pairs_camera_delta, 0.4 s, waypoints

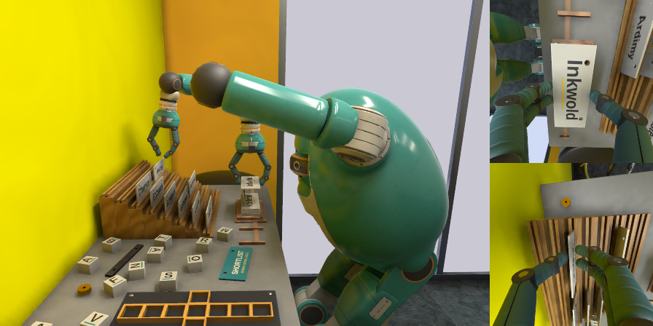R -279 -36 1172, -15 96 24, 99 15 5, 12, tips 0 -15 145, 12 14 147, -12 14 147. L 16 51 1060, 1 97 23, -100 0 1, 54, tips 0 36 146, 12 -35 147, -12 -35 147. Base. Camera 414, -1 -97 -24

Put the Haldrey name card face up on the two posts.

R: position x=-4 y=+20 z=+5 rotation rx=-0.1 ry=-0.1 rz=+0.4 grip=-1 thumb thumb_x=+0 thumb_y=+1 thumb_z=+0 index index_x=+0 index_y=+0 index_z=+0 middle middle_x=+0 middle_y=+0 middle_z=+0 | L: position x=-1 y=+9 z=+3 rotation rx=+1.5 ry=-0.5 rz=-0.3 grip=-2 thumb thumb_x=+0 thumb_y=-1 thumb_z=+0 index index_x=+0 index_y=+2 index_z=+0 middle middle_x=+0 middle_y=+1 middle_z=+0 | base forward=+0 left=+0 turn_left=+0.0
